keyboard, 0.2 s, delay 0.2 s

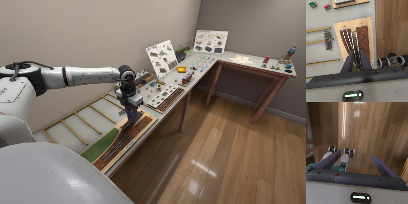R 385 179 -32, 0 100 0, 80 0 -60, 128. L -110 489 463, -1 100 1, 80 1 -60, 27. Base. Head 37 39. Camera 555, 0 63 78, 100 0 0

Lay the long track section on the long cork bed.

L> d3 f14 s1 x5
